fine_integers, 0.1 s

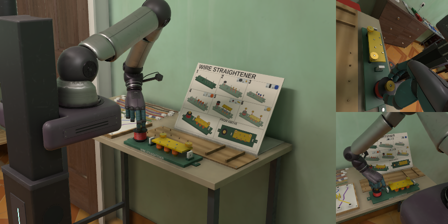R 434 166 67, 0 0 -100, -59 -81 0, 39, tips 15 20 125, 24 74 125, 6 74 125, -10 40 66, -21 40 59. Base. Camera -634 -1068 632, 67 68 -30, 71 -70 0
43435,16641,6728,29832,-9792,34,3869,1503,1982,12453,2403,7350,12512,601,7353,12494,-1005,3969,6594,-2111,3954,5909,0,0,0

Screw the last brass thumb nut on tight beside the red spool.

43415,16708,6742,29820,-9788,24,3625,1498,2298,12451,2402,7152,12511,602,7161,12496,-1009,3970,6594,-2096,3979,5898,-9,4,2
